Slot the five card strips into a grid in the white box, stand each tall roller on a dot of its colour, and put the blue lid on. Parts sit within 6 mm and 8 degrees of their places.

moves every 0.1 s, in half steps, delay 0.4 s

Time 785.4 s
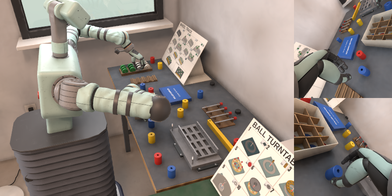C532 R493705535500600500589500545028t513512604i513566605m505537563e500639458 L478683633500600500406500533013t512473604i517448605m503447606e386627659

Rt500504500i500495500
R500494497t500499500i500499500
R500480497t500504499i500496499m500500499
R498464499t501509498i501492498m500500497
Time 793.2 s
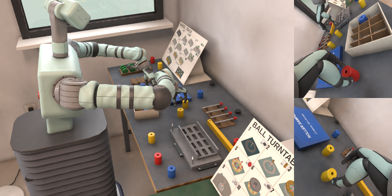C532 R531696554500600500589500545029t512511605i513568605m505536562e502635470 L494703612500600500430500571017t513482604i513441605m505463562e410655652

L473494409499492502500e526520485
L475500413500492500500
L476502420500492500500m500500498
L481502439
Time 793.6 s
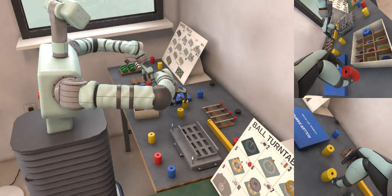C532 R531696554500600500589500545029t512511605i513568605m505536562e502635470 L492691603501600500428500570016t513482604i513442605m505463558e412649654

L487500460500498500500
L494498479m500499498
L498496493497500500500
hold
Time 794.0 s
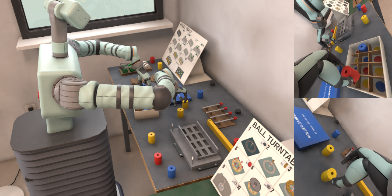C532 R531696554500600500589500545029t512511605i513568605m505536562e502635470 L487691584500600501424500565016t513482604i513442605m505463555e417653651

L497498500500500500500
R500500497
R500512497 L501504498
R497526497 L503510497
